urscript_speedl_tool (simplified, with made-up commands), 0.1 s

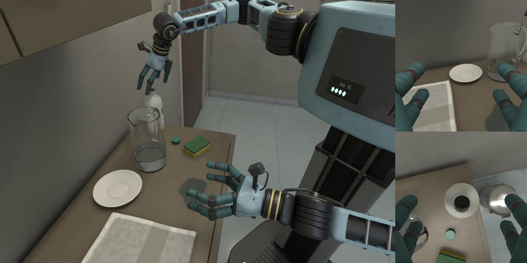R -167 356 789, -31 94 15, 44 0 90, 101, tips 19 -59 131, 19 59 131, -19 59 131, -19 -59 131. L 18 391 326, -90 10 41, 42 10 90, 84, tips 19 50 131, 19 -50 131, -19 -50 131, -19 50 131. Camera 582, 1 60 80, 100 -1 0

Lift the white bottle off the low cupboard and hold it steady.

right: speedl(in_tool([-0.011, 0.001, 0.061, 0.00, 0.00, 0.00]), a=5)
right: rq_move(46)
right: set_thumb([0.000, 0.000, 0.000])
right: set_index([0.000, 0.000, 0.000])
right: set_middle([0.000, 0.000, 0.000])
right: set_ring([0.000, 0.000, 0.000])
left: speedl(in_tool([-0.073, 0.032, 0.054, 0.08, 0.07, -0.10]), a=5)
left: rq_move(63)
left: set_thumb([0.000, 0.000, 0.000])
left: set_index([0.000, 0.000, 0.000])
left: set_middle([0.000, 0.000, 0.000])
left: set_ring([0.000, 0.000, 0.000])
